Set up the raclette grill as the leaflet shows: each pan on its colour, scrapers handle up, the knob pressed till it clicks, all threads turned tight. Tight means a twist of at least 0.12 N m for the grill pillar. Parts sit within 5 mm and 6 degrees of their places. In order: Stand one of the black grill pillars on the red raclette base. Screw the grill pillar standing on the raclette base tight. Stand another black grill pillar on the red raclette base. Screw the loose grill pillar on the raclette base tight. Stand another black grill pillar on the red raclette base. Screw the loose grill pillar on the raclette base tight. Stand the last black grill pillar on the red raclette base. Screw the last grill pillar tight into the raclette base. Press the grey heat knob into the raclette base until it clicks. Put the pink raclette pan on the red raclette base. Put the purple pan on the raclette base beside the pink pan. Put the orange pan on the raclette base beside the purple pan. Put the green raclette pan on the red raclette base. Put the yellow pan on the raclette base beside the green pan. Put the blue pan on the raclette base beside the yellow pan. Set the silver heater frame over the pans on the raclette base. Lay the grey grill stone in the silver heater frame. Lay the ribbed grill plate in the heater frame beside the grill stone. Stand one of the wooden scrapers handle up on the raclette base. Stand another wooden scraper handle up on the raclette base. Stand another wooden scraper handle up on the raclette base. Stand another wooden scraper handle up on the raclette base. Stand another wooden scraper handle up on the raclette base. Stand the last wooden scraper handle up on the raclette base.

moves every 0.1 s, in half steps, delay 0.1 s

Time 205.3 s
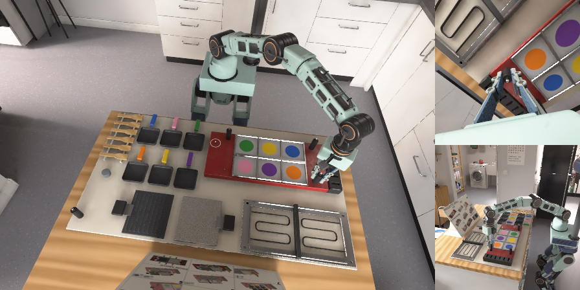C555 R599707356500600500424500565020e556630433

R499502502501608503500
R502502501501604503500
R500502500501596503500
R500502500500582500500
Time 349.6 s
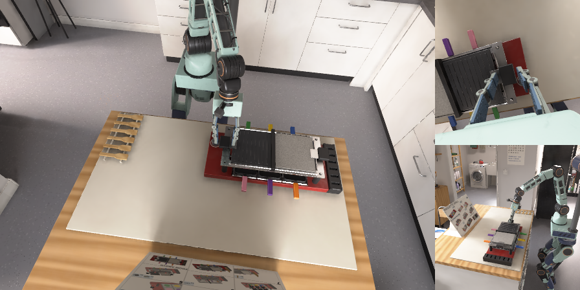C555 R512694388499597477401502514053e491586479

R447468501497482501500
R422476498496474501470
R401488499496464501500
R386496501496458501500
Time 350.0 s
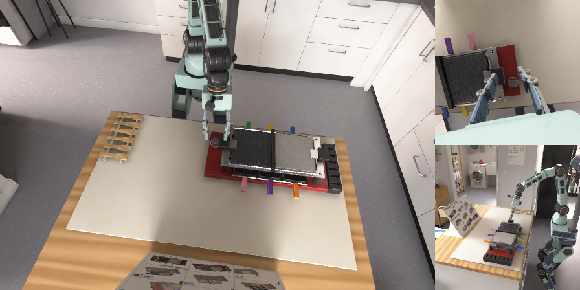C555 R501687388502597475400502501053e487584485

R379504500494456500500
R377506500494456500500
R377512500494456500500
R380516499494456498500
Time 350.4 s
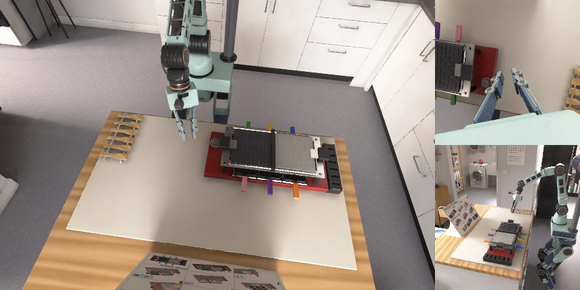C555 R475688388511596473405502469023e481584486

R381520501494456498500
R379522500494456498500
R383524502494456498500
R384530500494456498500
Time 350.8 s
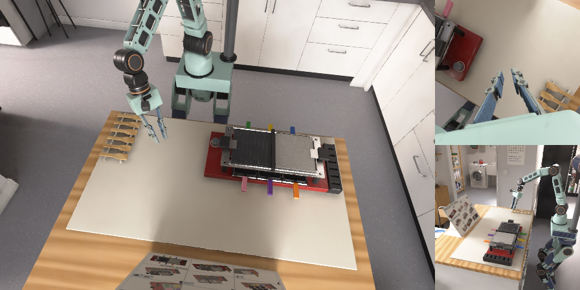C555 R449692388522594474421502439023e471588476

R382534499495458496500
R383536502495458496500
R385538502495458496500
R387540501495460496500
